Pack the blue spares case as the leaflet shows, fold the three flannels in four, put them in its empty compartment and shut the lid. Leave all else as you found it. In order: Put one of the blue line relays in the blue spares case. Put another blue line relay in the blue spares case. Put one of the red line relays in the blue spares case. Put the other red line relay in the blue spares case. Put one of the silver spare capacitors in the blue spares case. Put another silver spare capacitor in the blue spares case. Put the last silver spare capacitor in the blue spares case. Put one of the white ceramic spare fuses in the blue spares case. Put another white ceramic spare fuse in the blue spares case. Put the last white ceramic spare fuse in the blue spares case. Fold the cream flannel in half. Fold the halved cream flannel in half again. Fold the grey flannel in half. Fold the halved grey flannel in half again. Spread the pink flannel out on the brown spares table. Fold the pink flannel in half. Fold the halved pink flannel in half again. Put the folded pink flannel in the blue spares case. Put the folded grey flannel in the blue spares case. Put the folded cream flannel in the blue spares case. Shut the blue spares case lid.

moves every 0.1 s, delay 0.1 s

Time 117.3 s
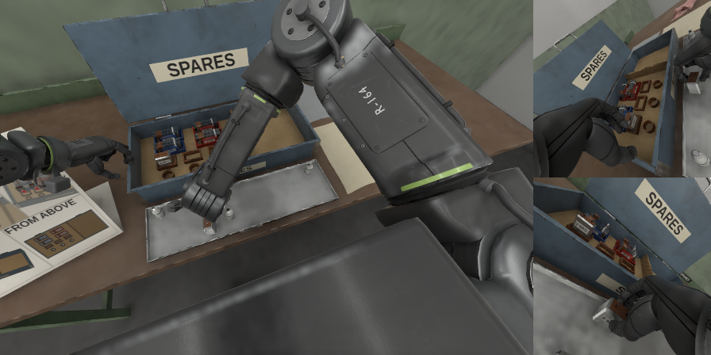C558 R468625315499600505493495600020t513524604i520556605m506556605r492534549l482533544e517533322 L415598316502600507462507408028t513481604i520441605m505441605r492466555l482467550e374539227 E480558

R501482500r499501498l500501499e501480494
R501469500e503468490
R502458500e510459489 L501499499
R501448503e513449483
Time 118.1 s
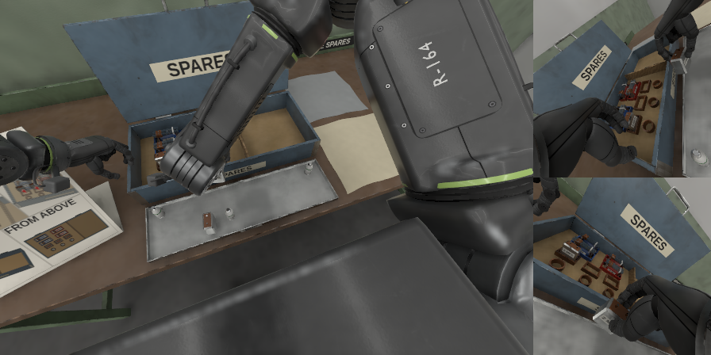C558 R468603320499600505490494599020t513524604i520556605m506556605r491535548l482534543e523512316 L415598316503600507462507408028t513481604i520441605m505441605r492466555l482467550e374539227 E480558

R491495561502487501500e534526524
R491502562502488501500e528530522
R491508559503488501500e518530518
R491516551502490501500e507525512
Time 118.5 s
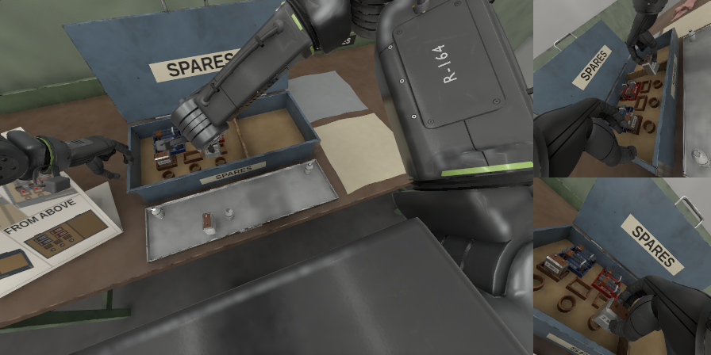C558 R464601339498600507477493597020t513524604i520556605m506556605r491535548l482534543e533517322 L415598316502600507462507408028t513481604i520441605m505441605r492466555l482467550e373539226 E480558

R491521541502492500500e503530512
R493522529501495500500e503533512
R495519521501497500500e502529510
R498512512501498501500e501518506
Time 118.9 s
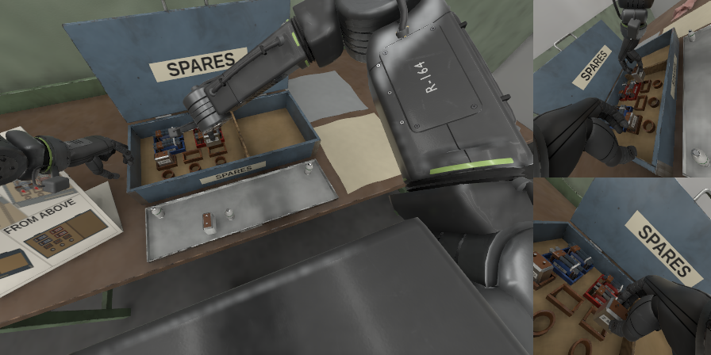C558 R461607353497600508468492594020t513524604i520556605m506556605r491535548l482534543e535526326 L415598316502600507462507408028t513481604i520441605m505441605r492466555l482467550e374539226 E480558

hold
hold
hold
hold
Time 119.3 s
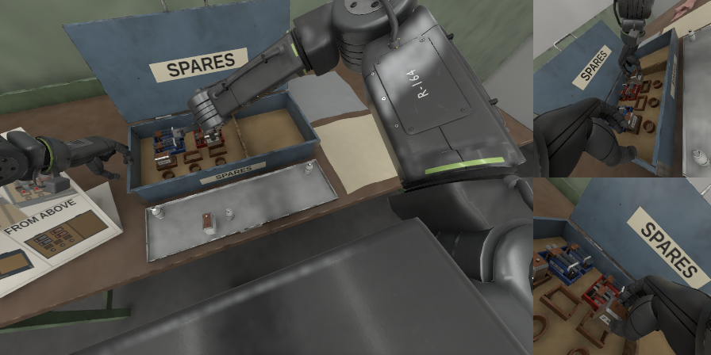C558 R460610355497600509467491594020t513524604i520556605m506556605r491535548l482534543e536530328 L415598316503600507462507408028t513481604i520441605m505441605r492466555l482467550e373539226 E480558

hold
R502500499 L505500497500503500500t500505500i500495500m500494500
R502501499 L510500494500506500500
R502501499499500500500 L517500490500511500500
R502502500 L522501488500514500500
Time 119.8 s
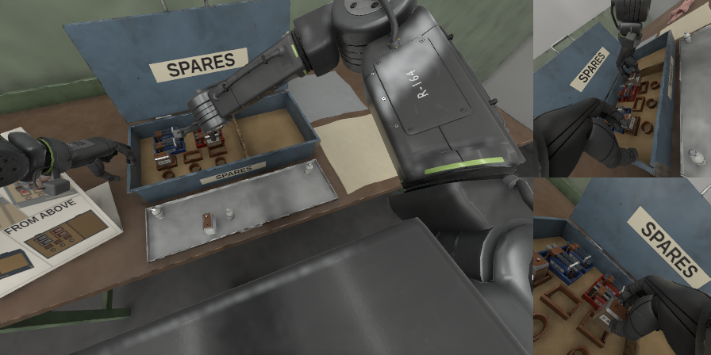C558 R460610355497600509467491594020t513524604i520556605m506556605r491535548l482534543e536531328 L417598315503600506458507409036t513485604i520436605m505436606r492466555l482467550e373539226 E480558

R501502500 L527501485500518500500
R501503500 L530502483499520501500
R501503499 L532502482499522501500
R502503499 L533502481499522500500e502497510
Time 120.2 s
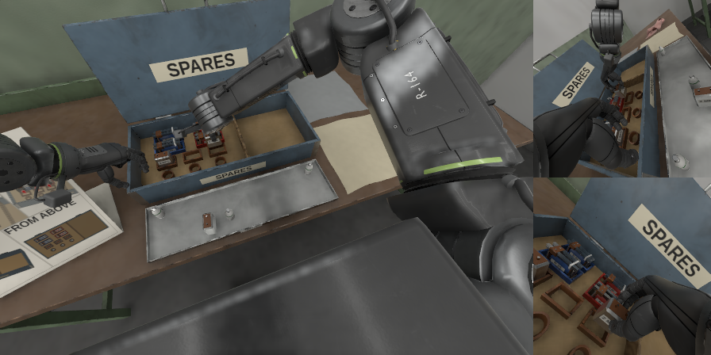C558 R460611355497600508467492594020t513524604i520556605m506556605r491535548l482534543e536531328 L425599310503600505441506419038t513486604i520436605m505435606r492466555l482467550e373540227 E480558

R502503499 L534501481500522500500
R502503500499499501500 L533501481500522500500
R502503500 L532502482499522500500
R502503500 L531502483499523500500
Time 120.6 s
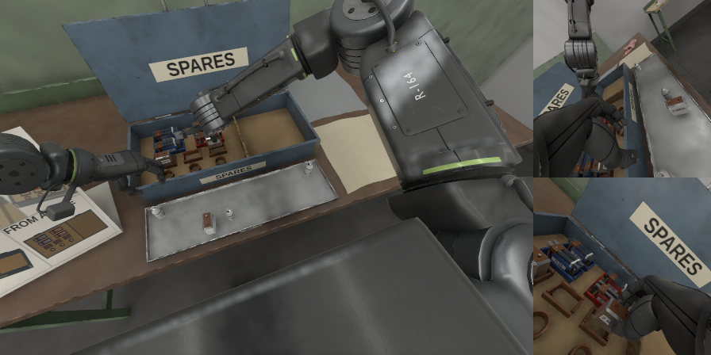C558 R460612355496600507466492594020t513524604i520556605m506556605r491535548l482534543e536532328 L437599304504600504421506439038t513486604i520436605m505435606r492466555l482467550e374539231 E480558

R502503500 L529503485499523500500
R502503500 L527504486499522500500
R502503499 L534510485500520500500
R502504499 L541517483500518500500e509501532
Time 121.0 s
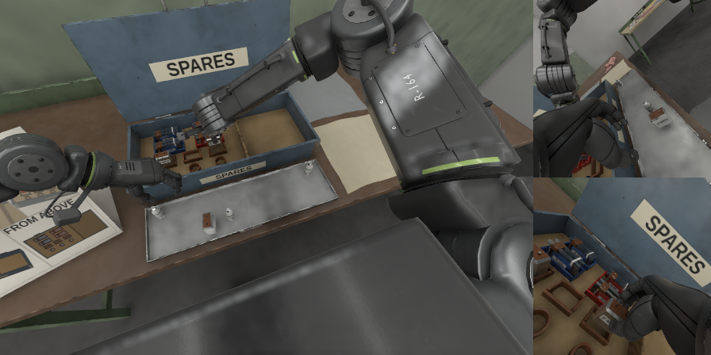C558 R460613355496600507466492594020t513524604i520556605m506556605r491535548l482534543e536533328 L445601300504600502409505458038t513486604i520436605m505435606r492466555l482467550e375539235 E480558

L544521483500516500500e511501536
R501503500499500500500 L540522486500514500500e512502536
R501501500 L532519489500511500500
R501501499 L524515492500508500500
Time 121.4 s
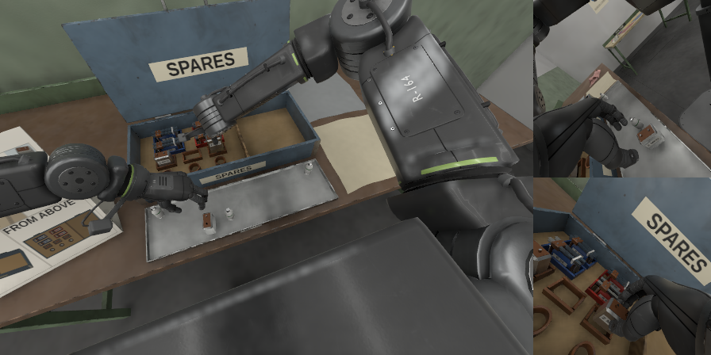C558 R460615355496600506466493594020t513524604i520556605m506556605r491535548l482534543e536534328 L458607295504600501403505475038t513486604i520436605m505435606r492466555l482467550e378540246 E480558

R501500499 L514508495500505499500
hold
L503500499
hold
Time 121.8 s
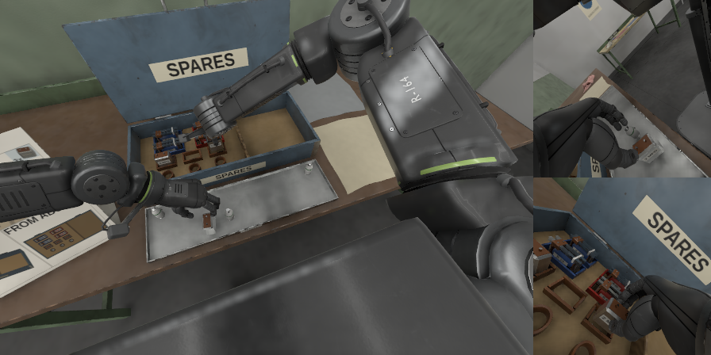C558 R461615355496600506466493594020t513524604i520556605m506556605r491535548l482534543e536534328 L462610293505600501402505481038t513486604i520436605m505435606r492466555l482467550e380541251 E480558

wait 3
R501500499
R501501499
R501503499
R501504499
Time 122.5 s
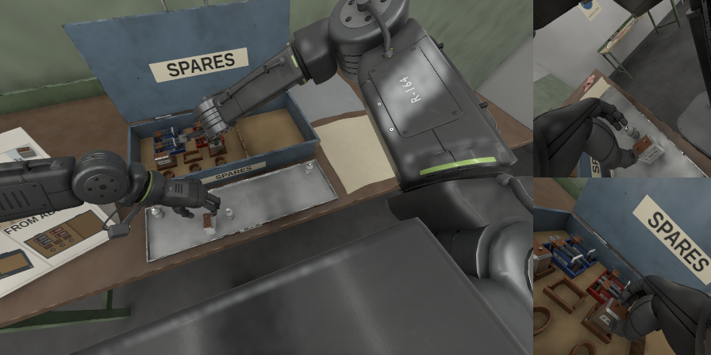C558 R461616355496600506466493594020t513524604i520556605m506556605r491535548l482534543e536534328 L462610293505600501402506481038t513486604i520436605m505435606r492466555l482467550e380541252 E480558

R501504499
R501505499
R501505499 L501500499
R501505499
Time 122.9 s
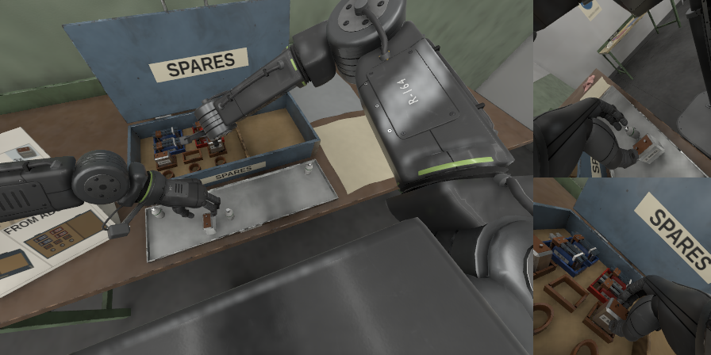C558 R461618355496600506466493594020t513524604i520556605m506556605r491535548l482534543e536536329 L462610293505600501402506481038t513486604i520436605m505435606r492466555l482467550e380541252 E480558

R501505499
R501504499e502510502
R501504499e502511502
R501503499e503511502
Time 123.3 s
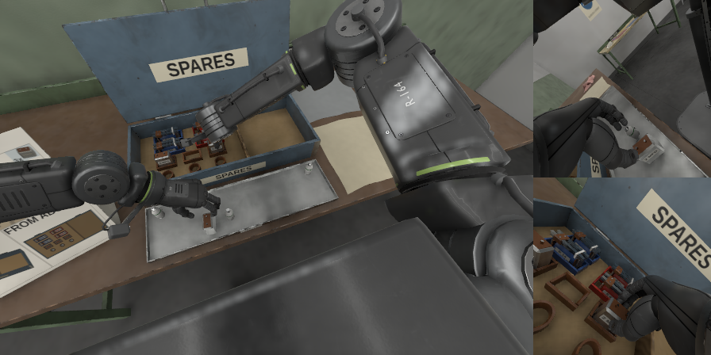C558 R461619355496600506466493594020t513524604i520556605m506556605r491535548l482534543e536538329 L462611293505600501402506481038t513486604i520436605m505435606r492466555l482467550e380541252 E480558

R501502499e501507501
R501501499e501505501
hold
hold
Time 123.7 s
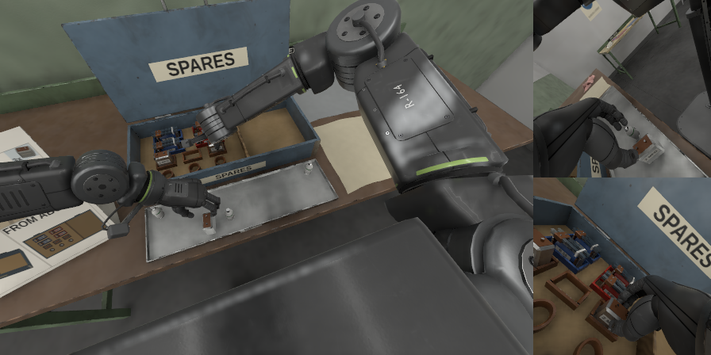C558 R461620355496600506466493594020t513524604i520556605m506556605r491535548l482534543e537540329 L462610293505600501402506481038t513486604i520436605m505435606r492466555l482467550e380541252 E480558

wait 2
Rt501511497i499495498m500495498r500501500
Rt499500500i500499500m500499500r500500499
Rt500499500i500501500m500501500r500499500
Rt500498500i500502500m500501500r500499500
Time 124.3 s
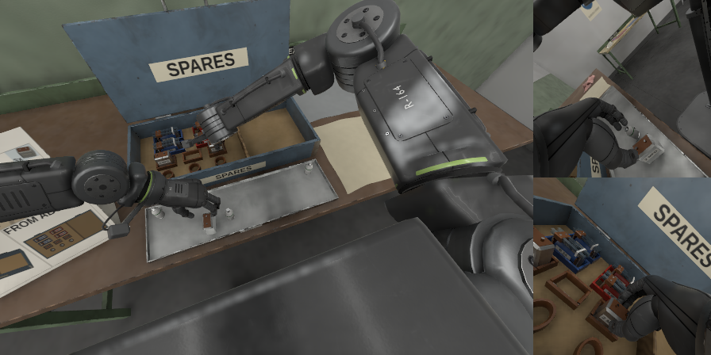C558 R461620355496600506466493594022t513523605i520557605m506557605r491535547l482534543e537540329 L462610293505600501402506481038t513486604i520436605m505435606r492466555l482467550e380541252 E480558

Rt500498500i500502500m500502500
Rt500498500i500502500m500502500r500501500
Rm500502500
hold
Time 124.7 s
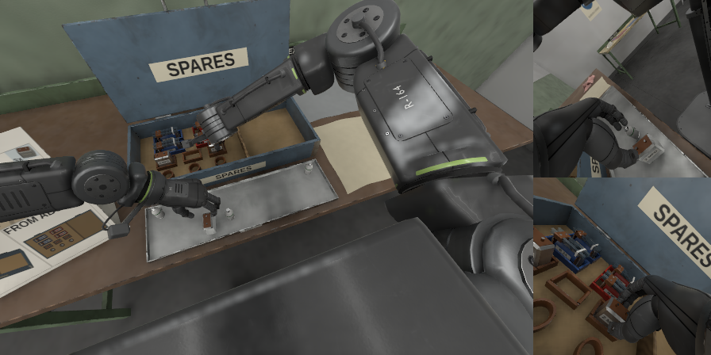C558 R461620355496600506466493594027t513521605i520560605m506560605r492534548l482534543e537540329 L462610293505600501402506481038t513486604i520436605m505435606r492466555l482467550e380541252 E480558

Rt500498500r500500502l500500501
Ri500499500r500499503
Rt500499500m500499500l500499504
Rr500499505l500499503
Rr500500504
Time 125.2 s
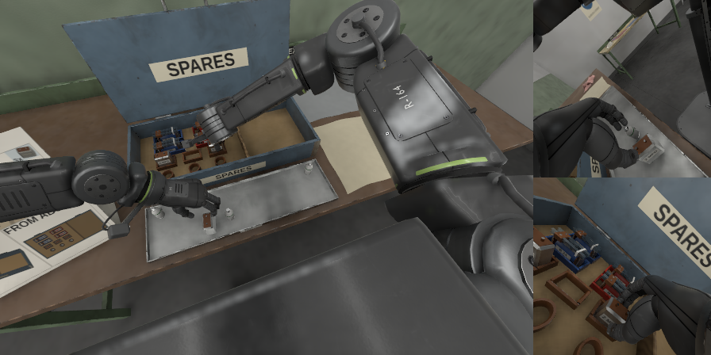C558 R461620355496600506466493594028t513519605i520560605m506560605r492534551l482534546e537540330 L462610293505600501402506481038t513486604i520436605m505435606r492466555l482467550e380541252 E480558

Rl500500501
R501498499l501500501
R501491499r500500501 L501500499
R501482499l500500501 L501501499
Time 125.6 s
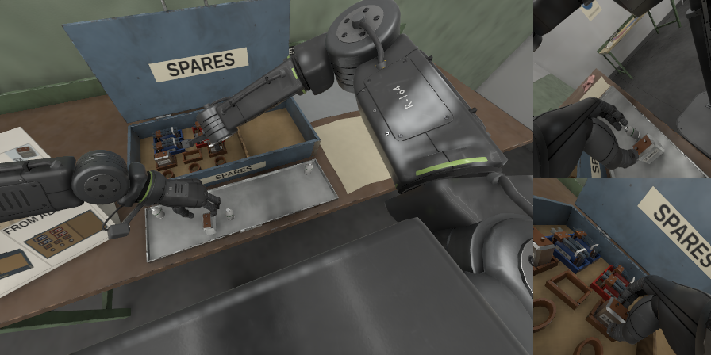C558 R461620355496600506466493594028t513519605i520560605m506560605r492534554l482533548e537540329 L462610293505600501402506481038t513486604i520436605m505435606r492466555l482467550e380541252 E480558

R502469499l500500501 L501502499
R505461498500499500500l500500501e513476497 L501503499
R511464497500494500500e520475497 L501504499
R519473496500488500500l500500501 L501504499
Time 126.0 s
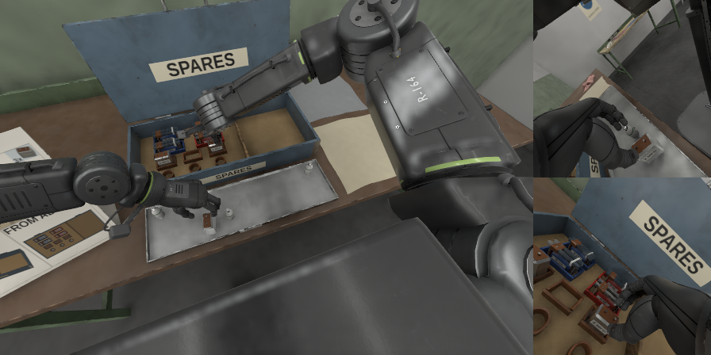C558 R461611355496600506466493594028t513519605i520559605m506559605r492534555l482533549e539535329 L462611293505600501402506481038t513486604i520436605m505435606r492466555l482467550e380542252 E480558

R526482495500483499500r500500501 L501505499
R532488494500479499500 L501505499
R535491493499478499500 L501505499
R536491492499477499500 L501505499
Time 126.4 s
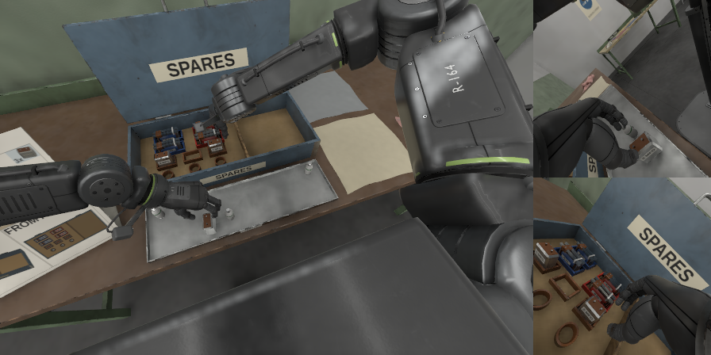C558 R471605353496600505446493584028t513519605i520559605m506559605r492534556l482533549e554529328 L462613293506600501402506481038t513486604i520436605m505435606r492466555l482467550e380543252 E480558

R537491492499477499500e552502491 L501505499
R537492492500477499500e551508490 L501505499
R537492493500477499500e550511488 L500505499
R536492493500477499500e547509486 L500504499500499501500
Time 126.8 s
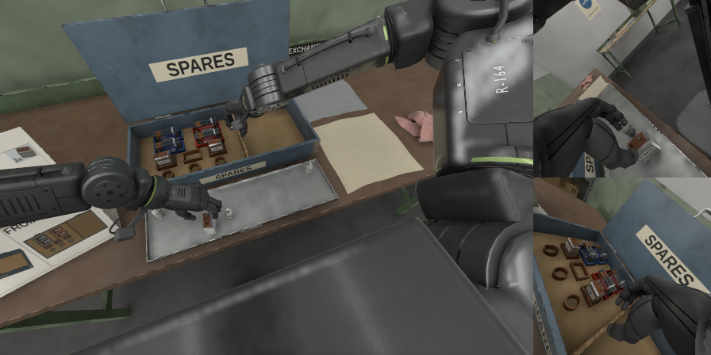C558 R481602351496600503428494569028t513519605i520559605m506559605r492534556l482533549e567529326 L462615293505600501402506481038t513486604i520436605m505435606r492466555l482467550e380543253 E480558

R536492492499477499500e544510484 L500505499
R535492492499477499500e541512483 L500504499
R534494492499477499500e538514483 L501505500
R533495492500477499500 L500505500
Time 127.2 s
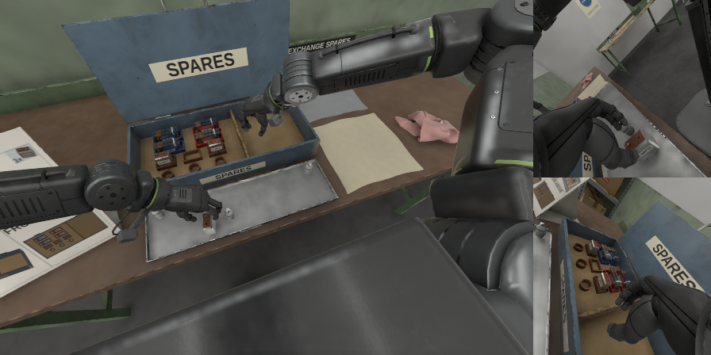C558 R494599349496600502411496546028t513519605i520559605m506559605r492534556l482533549e586533319 L462617293505600501402505480038t513486604i520436605m505435606r492466555l482467550e380544253 E480558

R531498491500477499500 L500505499
R530501491500477499500 L500505499
R528503491500477499500 L500505499
R527503491500476499500 L500505499
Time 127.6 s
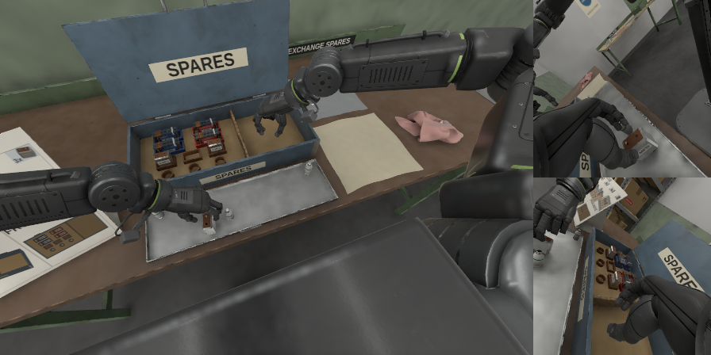C558 R504599346497600501402496522028t513519605i520559605m506559605r492534556l482533549e595538314 L462618294505600501402505480038t513486604i520436605m505435606r492466555l482467550e381545254 E480558

R527504490500476499500 L500505499
R527503490500476499500 L500505499
R527504490501477499500 L500505499
R527504490501477499500 L500505498
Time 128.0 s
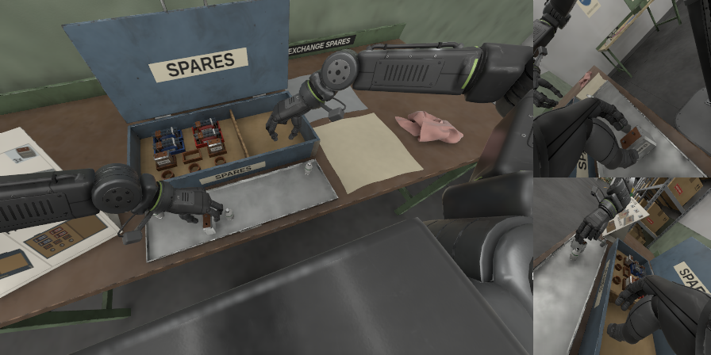C558 R512601343497600500400497498028t513519605i520559605m506559605r492534556l482533549e599542311 L462620294505600501402505480038t513486604i520436605m505435606r492466555l482467550e381546254 E480558

R527504490500477499500 L500505498
R527503490500477499500 L500505499
R527503491500477499500 L500505499
R526504491500477499500e504501496 L500505499
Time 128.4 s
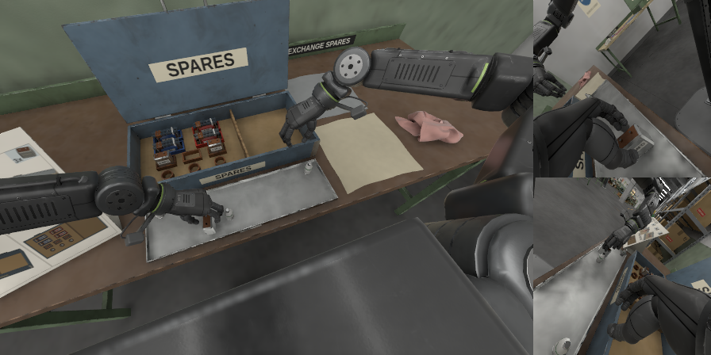C558 R522602340498600500405498470028t513519605i520559605m506559605r492534556l482533549e603545307 L462622294505600501402505480038t513486604i520436605m505435606r492466555l482467550e381547255 E480558

R523504492500477499500 L500504499
R519507493500478499500 L500504499
R516515495500482499500 L500504499500499500500
R514525496500486499500 L500504499
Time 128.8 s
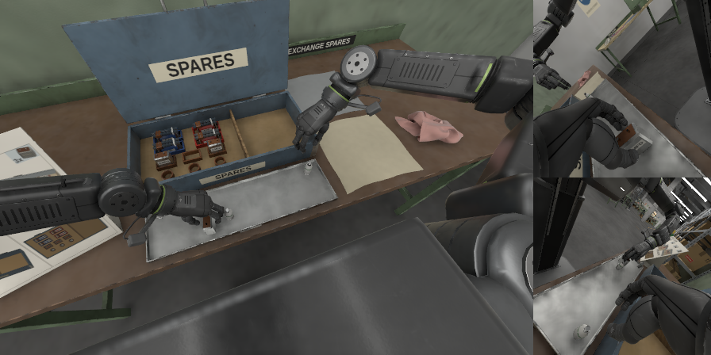C558 R529605338498600500415499447028t513519605i520559605m506559605r492534556l482533549e604546307 L462624294505600501402505480038t513486604i520436605m505435606r492466555l482467550e381548255 E480558

R511528498500490499500 L500503499
R507525499501493499500
R504515499
R501507499
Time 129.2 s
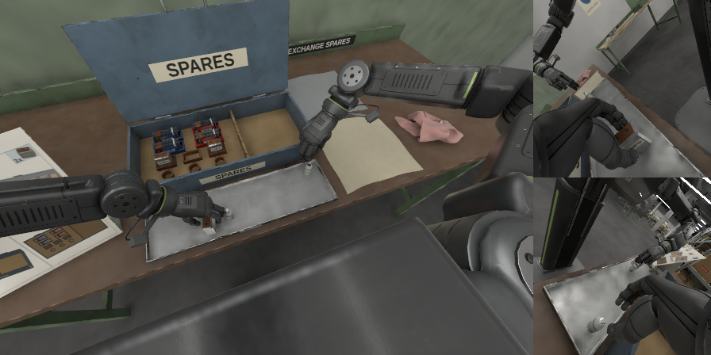C558 R532613338499600500421499439028t513519605i520559605m506559605r492534556l482533549e603548308 L462625294505600501402505479038t513486604i520436605m505435606r492466555l482467550e381548255 E480558

R500502499500500500500
hold
L500500499
R500499499
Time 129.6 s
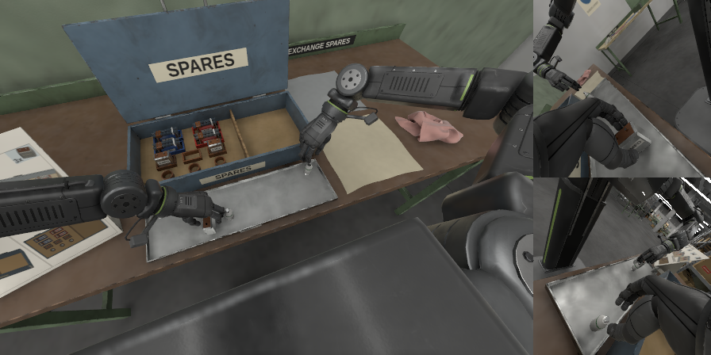C558 R532614338499600500421499439028t513519605i520559605m506559605r492534556l482533549e602549308 L462625294505600501402505479038t513486604i520436605m505435606r492466555l482467550e381548255 E480558

hold
hold
R499498498
hold
hold
R499499499
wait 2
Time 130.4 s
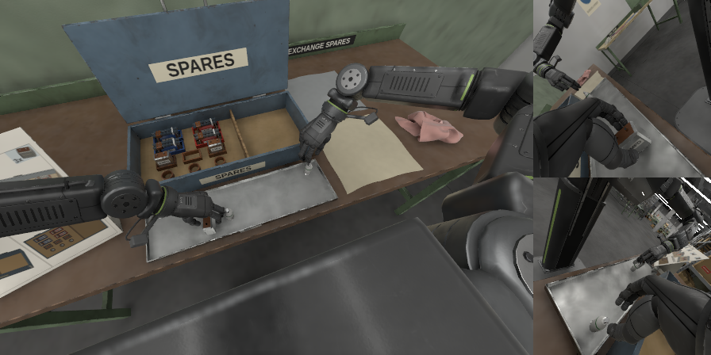C558 R532613338499600500421499439028t513519605i520559605m506559605r492534556l482533549e602549308 L462625294505600501402505479038t513486604i520436605m505435606r492466555l482467550e381548255 E480558

Rt500495500i500505500m500505500 Lt500495500i500505500m500505500
Rt500494500i500507500m500506500
Lt500495500i500505500m500505500
Lt500496500i500505500m500506500
Lt500496500i500505500m500505500
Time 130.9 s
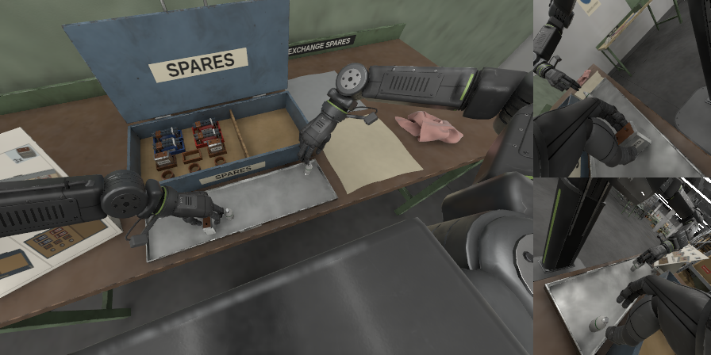C558 R532613338499600500421499439039t513514605i520566605m506565605r492534556l482533549e602549308 L462625294505600501402505479028t513481604i520441605m505440606r492466555l482467550e381548255 E480558

Lt500496500i500505500m500506500
Lt500501500i500506500m500506500
Lt500496499i500502499m500502499
Lt501486496i499505498m500505497r500500498l500500498
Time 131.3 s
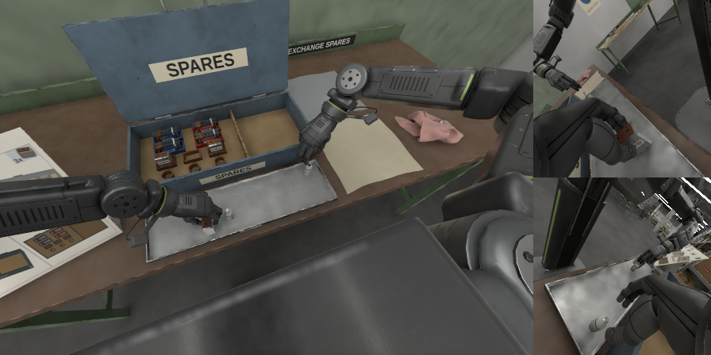C558 R532613338499600500421499439040t513513605i520566605m506565605r492534556l482533549e602549308 L462625294505600501402505479022t513481605i520446606m505446606r492466555l482467550e381548255 E480558

Lt502477493i499507497m500507496
Lt502478493i499509497m500509496r500500497
Li499510497m500510496l501500498
Lr500500498
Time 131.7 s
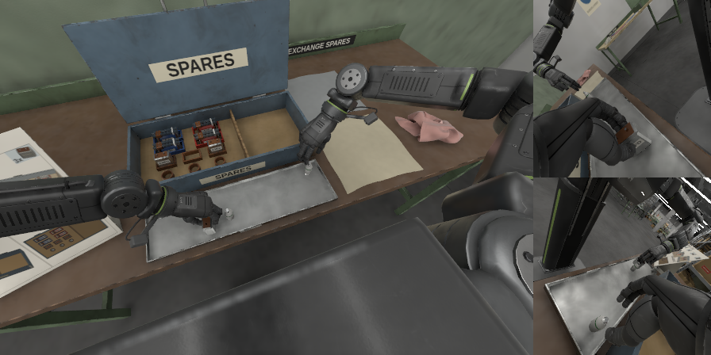C558 R532613338499600500421499439040t513513605i520566605m506565605r492534556l482533549e602549308 L462625294505600501402505479020t513477604i520445605m505445605r492466553l482467548e381548255 E480558

Lr500500498l501500498
Lr500500498l500500498
hold
L500498499r500500498l500500498
R500500499 L500491499e500495499
R500501499e498498502 L500481499e498488496
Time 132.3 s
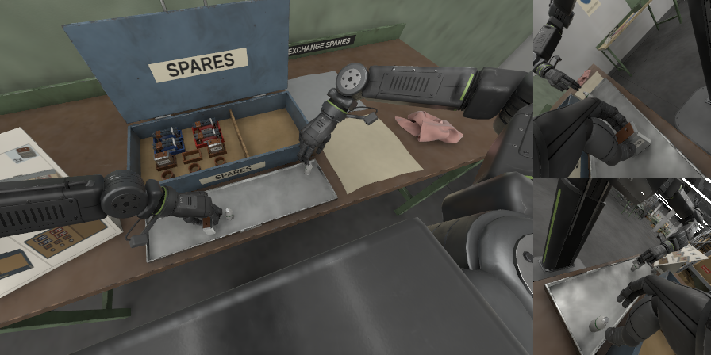C558 R532613338499600500421499439040t513513605i520566605m506565605r492534556l482533549e602549308 L462625294505600501402505479020t513477604i520445605m506445605r492466550l482467545e381548255 E480558

R500502498 L500468499r500499498l500499499e496482492
R500503498 L500457499e496479489
R500504498 L499449502e497478488
R500505499 L497447506500498500500e496478486
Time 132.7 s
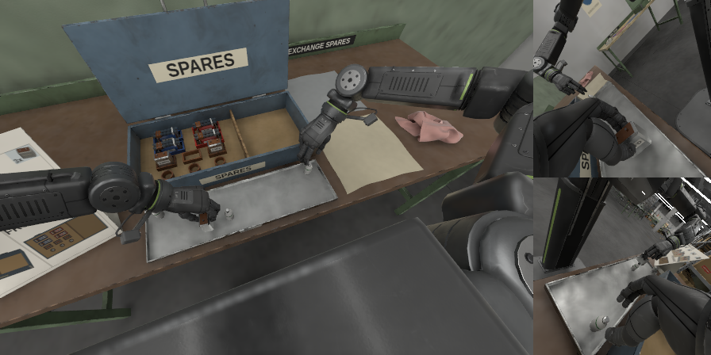C558 R532614338499600500421499439040t513513605i520566605m506565605r492534556l482533549e602548308 L462616294505600501402505479020t513477604i520445605m506445605r492465548l482466543e380544253 E480558

R500505499 L494458510500492499500e497481487
R500505499 L492474513500485499500
R500505498 L490488517501479499500
R500505499 L489494520501477499500
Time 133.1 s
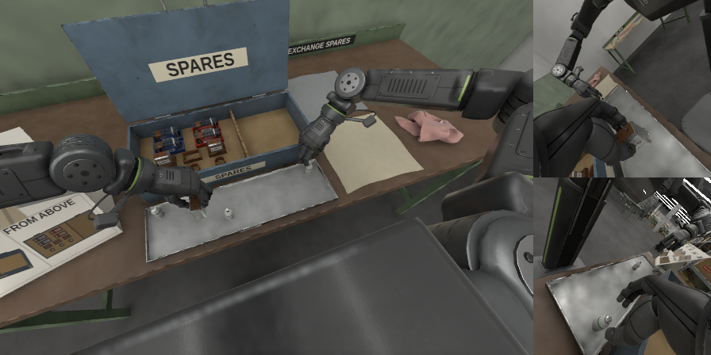C558 R532616338499600500421499439040t513513605i520566605m506565605r492534556l482533549e602549309 L460602297505600501404505473020t513477604i520445605m506445605r492465548l482466543e379536249 E480558

R500505499 L488496522501476499500
R500505499 L487497523501477499500
R500505498 L487497524501477499500
R500505498 L487496524501477500500e504490503
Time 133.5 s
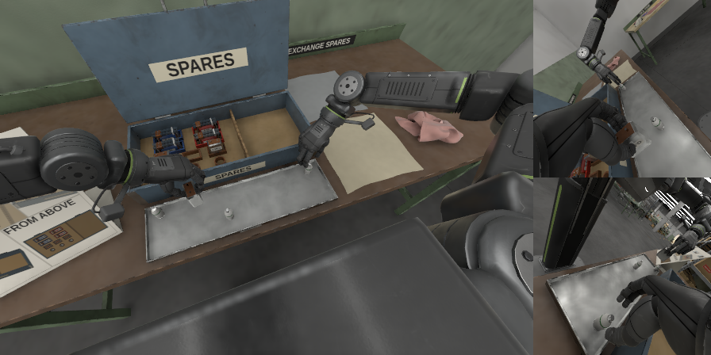C558 R532618338499600500421499439040t513513605i520566605m506565605r492534556l482533549e602549309 L457600304505600503415506448020t513477604i520445605m506445605r492465548l482466543e379533248 E480558

R500504498 L488496524501476500500
R500504499 L488496524501476500500
R500505499 L487496524501476499500
R500505499 L487496523501476499500
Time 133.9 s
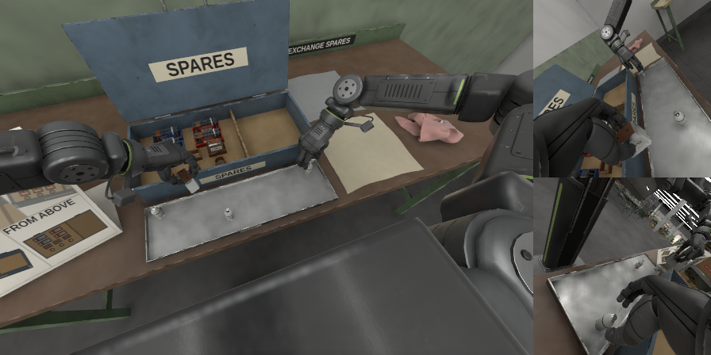C558 R532619337499600500421499439040t513513605i520566605m506565605r492534556l482533549e601550309 L452599313504600505434507425020t513477604i520445605m506445605r492465548l482466543e381531249 E480558

R500505499 L488497521501476499500
R500505499 L489498520501476500500
R500505499 L490498522501476500500
R500505499 L491500524501477500500
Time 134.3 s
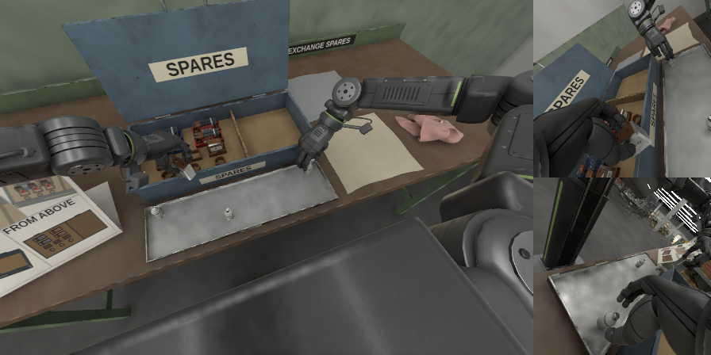C558 R532621337499600500421499439040t513513605i520566605m506565605r492534556l482533549e601551309 L448598321504600507456508410020t513477604i520445605m506445605r492465548l482466543e381533252 E480558

R500505499 L492501525501477500500t503480493m499510496r499499499l500499499e510503520
R500505499 L493503526501477500500
R500505499 L494503525501476500500
R500505499 L495504524501476500500
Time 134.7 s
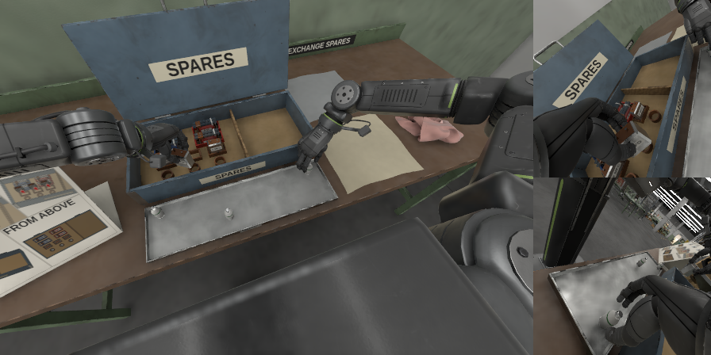C558 R532624337499600500421499439040t513513605i520566605m506565605r492534556l482533549e601551310 L445599330502600508481508402020t514477604i520445605m505445605r491465547l482465542e384535258 E480558

R499505499 L495504523501476500500
R499505499 L495504522500477500500
R499505499 L495504520500477500500
R500505499 L496506518500478500500e517503522
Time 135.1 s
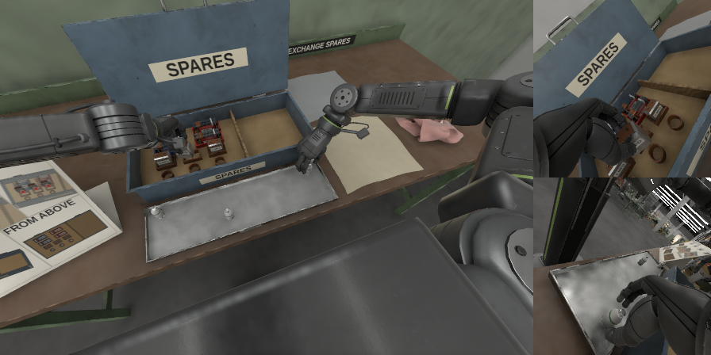C558 R532625337499600500421499439040t513513605i520566605m506565605r492534556l482533549e600552310 L444601337500600509505509400020t514477604i520445605m505445605r491464547l482465542e388537264 E480558

R500504498 L495512520501481501500e518506522
R500503498 L494519523501486501500
R500503498 L494522521501490501500
L495520516500493500500
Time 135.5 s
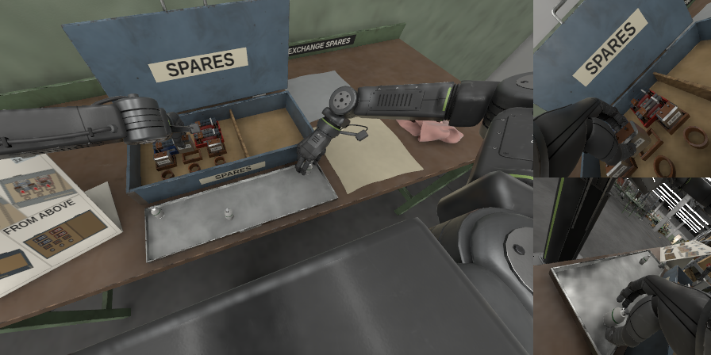C558 R532627337499600500421499439040t513513605i520566605m506565605r492534556l482533549e600552310 L442605345497600508528509404020t514477604i520445605m505445605r491464547l482465542e395540272 E480558

L496513508
L498506503
hold
hold
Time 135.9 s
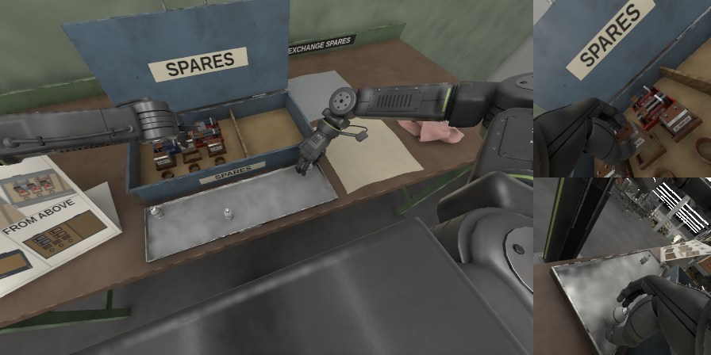C558 R532627337499600500421499439040t513513605i520566605m506565605r492534556l482533549e600552310 L441609348497600508533508406020t514477604i520445605m505445605r491464547l482465542e396542274 E480558

hold
hold
Lt501480494i498511497r500499500
L499499499
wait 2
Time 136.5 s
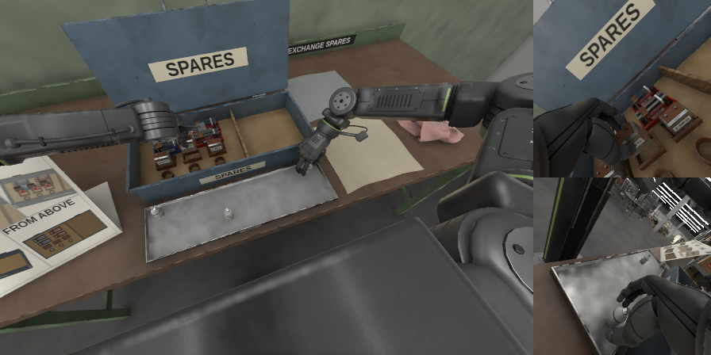C558 R532627337499600500421499439040t513513605i520566605m506565605r492534556l482533549e600552310 L441610348497600508533508406020t514477604i520445605m505445605r491464547l482465542e396542274 E480558

L498501499
L498503499
L498507499500500499500
L498509499
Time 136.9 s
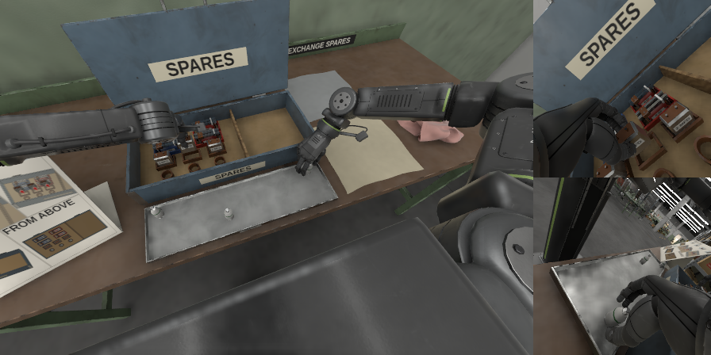C558 R532627337499600500421499439040t513513605i520566605m506565605r492534556l482533549e600552310 L440610348497600508533508406020t513478604i519445605m505445605r491464547l482465542e396542274 E480558

L498511500499501498500
L498510500
L498508500
L499506499500500499500
